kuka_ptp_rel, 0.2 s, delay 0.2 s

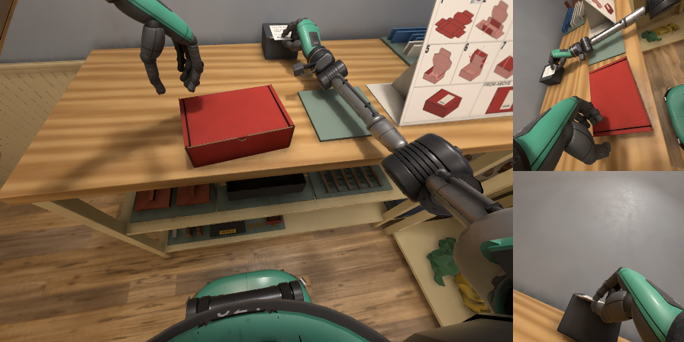R joints 63 26 -39 51 9 14 48, 820 -212 78, 82 38 -43, 47 -2 88, 0, tips 16 41 124, 17 55 126, 6 44 71, -10 40 63, -21 39 57. L joints 80 28 -43 99 75 -106 -2, 498 84 141, -13 22 -97, -49 84 25, 40, tips 15 -19 124, 21 -74 126, 4 -75 126, -13 -75 122, -28 -77 109. Torso joints 200. Base. Head -9 47. Camera 153 -12 354, 53 -10 -84, -15 -99 3

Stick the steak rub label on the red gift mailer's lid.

R: PTP_REL {A1 -2.48, A2 2.32, A3 1.52, A4 6.72, A5 0.42, A6 -3.54, A7 -0.22}
R: SET_middle({middle_x 0.0, middle_y 0.1, middle_z -2.7})
R: SET_ring({ring_x 0.1, ring_y 0.8, ring_z -2.7})
R: SET_little({little_x 0.0, little_y 1.1, little_z -0.7})
L: PTP_REL {A1 -0.02, A2 0.09, A3 0.08, A4 0.41, A5 0.07, A6 -0.10, A7 0.26}
SET_base({forward 0.1, left -0.1, turn_left 0.04})
